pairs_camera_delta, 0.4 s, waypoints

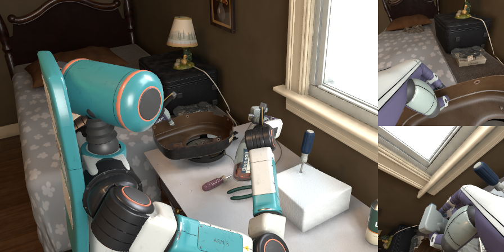R 229 -30 1285, -34 -34 88, 92 9 39, 19, tips 14 20 122, 15 76 123, 7 32 70, -8 29 64, -17 31 57. L -74 -13 1623, 53 59 60, 48 38 -79, 1, tips 15 -41 121, 21 -58 122, 4 -55 123, -13 -55 119, -27 -56 107. Camera 1556, -7 -88 -46

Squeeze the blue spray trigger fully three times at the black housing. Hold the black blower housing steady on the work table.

R: position x=-42 y=+12 z=-9 rotation rx=-4.0 ry=-16.2 rz=-2.6 grip=-15 thumb thumb_x=+4 thumb_y=+9 thumb_z=-2 index index_x=+1 index_y=-11 index_z=-1 middle middle_x=+0 middle_y=+0 middle_z=+1 ring ring_x=+0 ring_y=+0 ring_z=-1 little little_x=+1 little_y=+0 little_z=+1 | L: position x=+0 y=-1 z=-1 rotation rx=-0.1 ry=-0.1 rz=-0.1 grip=-1 thumb thumb_x=+1 thumb_y=-9 thumb_z=-4 index index_x=+0 index_y=+0 index_z=+0 middle middle_x=+0 middle_y=+7 middle_z=-3 ring ring_x=+0 ring_y=+2 ring_z=-1 little little_x=+0 little_y=+0 little_z=+0
